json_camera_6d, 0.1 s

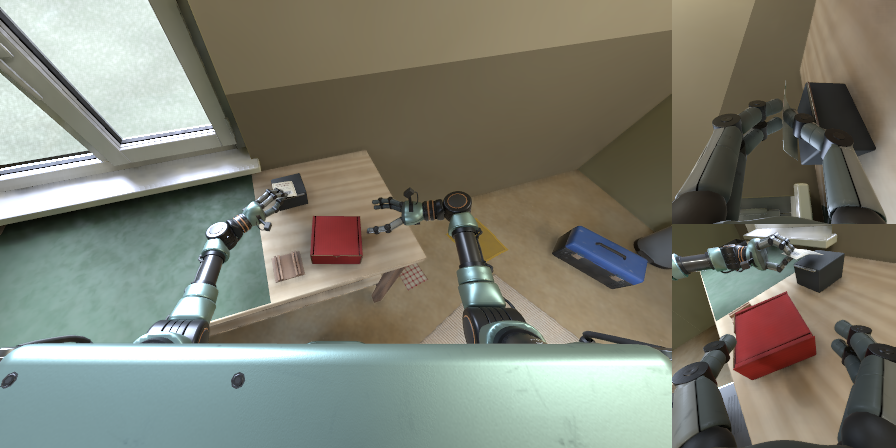R 125 -24 721, -90 9 42, 25 -68 69, 109, tips 0 -63 146, 12 63 146, -12 63 146. L -191 -98 790, 67 -59 46, -5 57 82, 0, tips 0 8 145, 12 -9 146, -12 -8 146. Base. Head 0 57. Camera 737, 1 -53 -85
{"right": {"position": [0.125, -0.024, 0.721], "rotation": [-0.350, -0.730, -0.587, 0.252, -0.677, 0.692], "gripper": 0.109, "thumb": [0.000, -0.063, 0.146], "index": [0.012, 0.063, 0.146], "middle": [-0.012, 0.063, 0.146]}, "left": {"position": [-0.191, -0.098, 0.790], "rotation": [0.742, 0.571, -0.351, -0.054, 0.573, 0.818], "gripper": 0.000, "thumb": [0.000, 0.008, 0.145], "index": [0.012, -0.009, 0.146], "middle": [-0.012, -0.008, 0.146]}, "base": [0.000, 0.000, 0.000], "head": [0.001, 1.001]}

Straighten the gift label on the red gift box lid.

{"right": {"position": [0.129, -0.023, 0.721], "rotation": [-0.346, -0.731, -0.588, 0.251, -0.676, 0.692], "gripper": 0.109, "thumb": [0.000, -0.064, 0.146], "index": [0.012, 0.063, 0.146], "middle": [-0.012, 0.063, 0.147]}, "left": {"position": [-0.187, -0.098, 0.789], "rotation": [0.742, 0.573, -0.348, -0.059, 0.572, 0.818], "gripper": 0.000, "thumb": [0.000, 0.007, 0.145], "index": [0.012, -0.008, 0.146], "middle": [-0.012, -0.008, 0.147]}, "base": [0.000, 0.001, 0.000], "head": [0.000, 1.002]}
